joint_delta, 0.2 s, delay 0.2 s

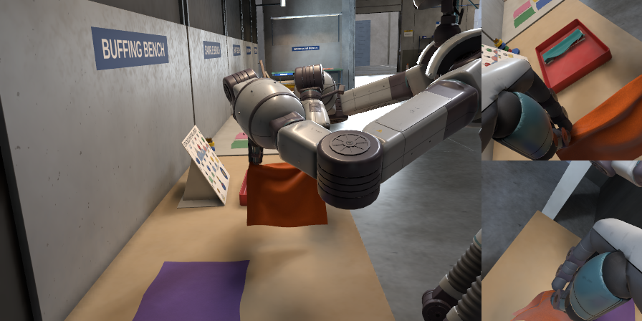R joints 90 28 -67 125 87 -74 -10, 449 122 276, 0 0 -100, -21 98 0, 0, tips 23 51 152, 30 70 154, 6 72 154. L joints 83 54 -52 112 96 -75 -27, 632 165 277, 0 0 -100, -21 98 0, 0, tips 21 -54 151, 29 -67 154, 6 -66 153. Torso joints 490. Base. Camera 272 1367 586, 31 -92 -24, -95 -31 -5

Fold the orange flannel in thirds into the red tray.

R487568530493551489426500t500511496i500492497m500495498 L525423478462458494535500t502490496i500508497m501502498 B500500500
